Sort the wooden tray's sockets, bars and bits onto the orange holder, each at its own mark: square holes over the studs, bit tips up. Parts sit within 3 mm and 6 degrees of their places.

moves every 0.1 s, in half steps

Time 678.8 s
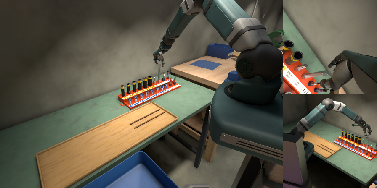C529 R531588528521596520437498578029t515516624i515577625m506543574e564487429

R502466500
R502450500
R503446493498502500500
R506456482497506505500
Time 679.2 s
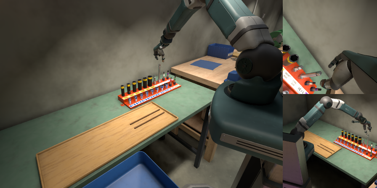C529 R532579527521596519438498578029t515517624i515577625m506543574e565483426

R512472471495510507500
R516484464493512508500
R518490461493512508500
R519492459494514510500
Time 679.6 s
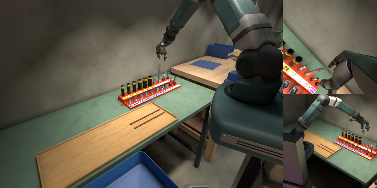C529 R535575519516598514445497584029t515517624i515577625m506543574e568476421

R524494450492518512500
R528492434491522514500
R531492426489524515500
R532492425489524515500
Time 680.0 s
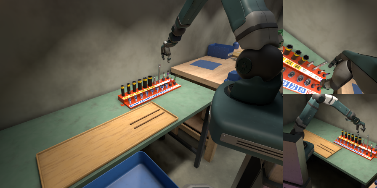C529 R540574505507600506460498592029t515517624i515577625m506543574e571468412

R530492434490522512500
R525494447492518510500
R518496461493514508500
R511498475495508505500
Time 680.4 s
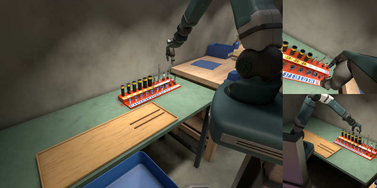C529 R545572494500600501471499596029t515517624i515577625m506543574e574462404

R505498487498504502500
R503500495
hold
hold
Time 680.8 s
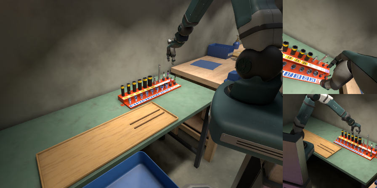C529 R545572493500600500473500596029t515517624i515577625m506543574e575461403

hold
hold
hold
hold
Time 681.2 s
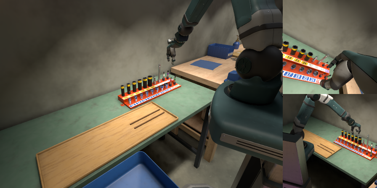C529 R545572493500600500472500596029t515517624i515577625m506543574e575461403

hold
hold
hold
hold
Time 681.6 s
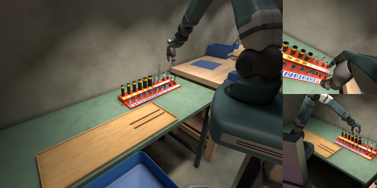C529 R545572493500600500472500596029t515517624i515577625m506543574e575461403

done
